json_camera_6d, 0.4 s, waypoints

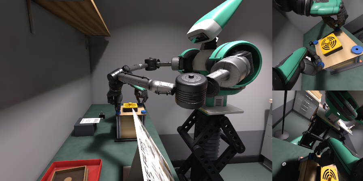R 32 69 935, 1 98 21, 99 2 -17, 8, tips 15 35 124, 23 59 126, 7 59 125, -10 40 66, -21 39 60. L -99 103 791, 1 98 20, 23 19 -95, 7, tips 17 -37 124, 24 -59 125, 6 -58 125, -10 -40 66, -22 -39 59. Base. Camera 450, 0 -98 -21
{"right": {"position": [0.032, 0.069, 0.935], "rotation": [0.171, -0.205, 0.964, 0.985, 0.022, -0.170], "gripper": 0.008, "thumb": [0.015, 0.035, 0.124], "index": [0.023, 0.059, 0.126], "middle": [0.007, 0.059, 0.125], "ring": [-0.010, 0.040, 0.066], "little": [-0.021, 0.039, 0.060]}, "left": {"position": [-0.099, 0.103, 0.791], "rotation": [0.972, -0.052, 0.228, 0.233, 0.191, -0.953], "gripper": 0.007, "thumb": [0.017, -0.037, 0.124], "index": [0.024, -0.059, 0.125], "middle": [0.006, -0.058, 0.125], "ring": [-0.010, -0.040, 0.066], "little": [-0.022, -0.039, 0.059]}, "base": [0.000, 0.000, 0.000]}

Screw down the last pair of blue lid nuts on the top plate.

{"right": {"position": [0.028, 0.068, 0.936], "rotation": [-0.452, -0.196, 0.870, 0.892, -0.110, 0.438], "gripper": 0.008, "thumb": [0.015, 0.035, 0.124], "index": [0.023, 0.059, 0.126], "middle": [0.007, 0.059, 0.125], "ring": [-0.010, 0.040, 0.066], "little": [-0.021, 0.039, 0.060]}, "left": {"position": [-0.099, 0.113, 0.792], "rotation": [0.915, 0.076, -0.397, -0.404, 0.192, -0.894], "gripper": 0.011, "thumb": [0.013, -0.033, 0.125], "index": [0.024, -0.058, 0.125], "middle": [0.007, -0.060, 0.126], "ring": [-0.010, -0.040, 0.067], "little": [-0.021, -0.039, 0.059]}, "base": [0.000, 0.000, 0.000]}
